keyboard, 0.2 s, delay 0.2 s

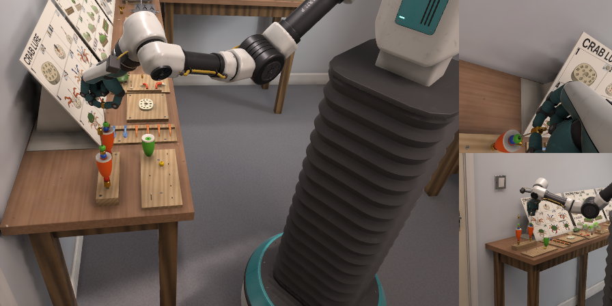R -246 508 765, -1 100 0, -97 0 25, 0, tips 15 35 106, 19 56 108, 7 45 63, -10 42 56, -22 42 51. Base. Camera 691, 6 62 78, 100 -10 0

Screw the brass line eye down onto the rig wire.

> s1 e2 x1 thumb 2 1 0 ring -1 2 -1
